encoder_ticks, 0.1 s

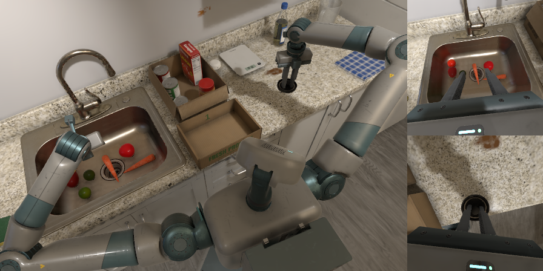R joints -25 132 30 105 126 -79 46, 524 -395 278, 0 0 -100, -26 -97 0, 22. L joints 131 81 -94 130 -93 93 -125, 503 452 327, 61 9 -79, 15 -99 0, 60. Torso joints 565. Base. Camera -182 187 1113, 57 -14 -81, -35 -93 -8
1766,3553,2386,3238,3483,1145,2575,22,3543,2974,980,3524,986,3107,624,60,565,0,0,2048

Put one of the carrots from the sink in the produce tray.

1765,3553,2386,3237,3483,1145,2574,1,3503,2913,955,3412,1024,3124,595,57,565,0,0,2048
